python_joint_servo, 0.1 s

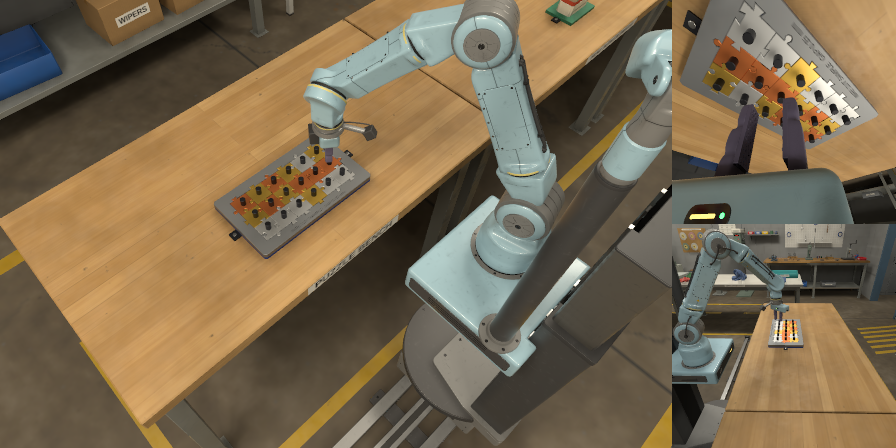R joints -14 23 16 111 -23 55 -35, 465 201 140, 0 0 -100, -82 58 0, 26. Torso joints 503. Base. Camera -117 735 1060, 39 -38 -84, -68 -73 1
arm.servo_j([-0.240, 0.400, 0.284, 1.935, -0.404, 0.963, -0.609])
arm.gripper.move(0.026)
torso.move(0.503)
base.move(0.000, 0.000, 0.000)

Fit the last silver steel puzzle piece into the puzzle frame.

finish()
